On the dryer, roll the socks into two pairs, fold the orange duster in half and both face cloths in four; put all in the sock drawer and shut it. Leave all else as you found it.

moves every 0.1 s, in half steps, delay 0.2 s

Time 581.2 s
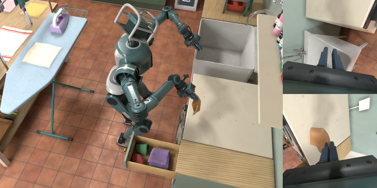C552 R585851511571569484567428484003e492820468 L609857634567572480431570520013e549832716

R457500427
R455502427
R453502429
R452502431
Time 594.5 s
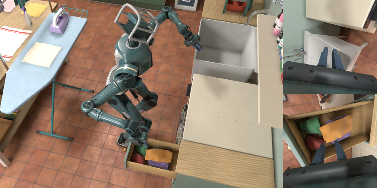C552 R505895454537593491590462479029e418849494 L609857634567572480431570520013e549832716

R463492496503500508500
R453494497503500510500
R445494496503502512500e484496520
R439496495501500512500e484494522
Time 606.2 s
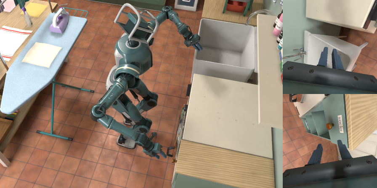C552 R531899439559579487577439482053e433836478 L609857634567572480431570520013e549831716

R460456517501500508500
R464454516501500508500
R468458516503500508500
R477466511503500506500
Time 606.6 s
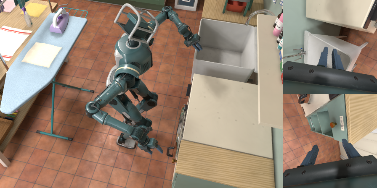C552 R522890443554583487581444482070e426835484 L609857634567572480431570520013e549831716

R483476508
R491488505500500502500
hold
hold
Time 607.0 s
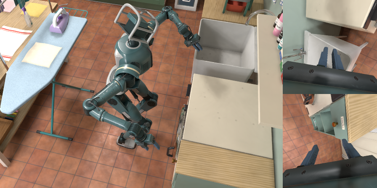C552 R518884445552585488582447481070e423834487 L609857634567572480431570520013e549831716

hold
L500500500500500500540
L500500500500500500540
L500500500500500500540
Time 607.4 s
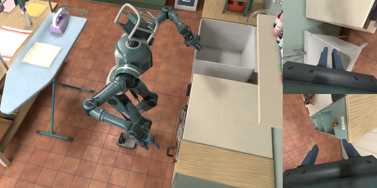C552 R518884445552585488583447481070e423834486 L609857634567572480431570520018e549831716

L500500500500500500540
L500500500500500500534
hold
hold
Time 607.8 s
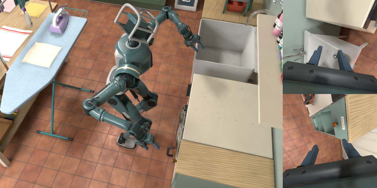C552 R518884445552585488583447481070e423834486 L609857634567572480431570520054e549831716

hold
hold
hold
hold
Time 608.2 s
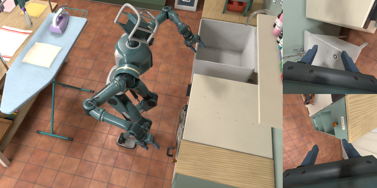C552 R518884445552585488583447481070e423834486 L609857634567572480431569520070e549831716

hold
hold
hold
hold
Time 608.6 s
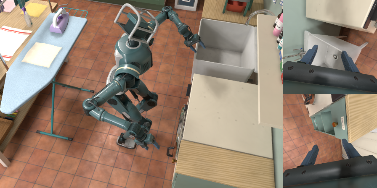C552 R518884445552585488583447481070e423834486 L609857634567572480431569520070e549831716

hold
hold
hold
hold
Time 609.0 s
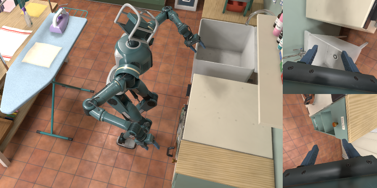C552 R518884445552585488583447481070e423834486 L609857634567572480431569520070e549831716

done
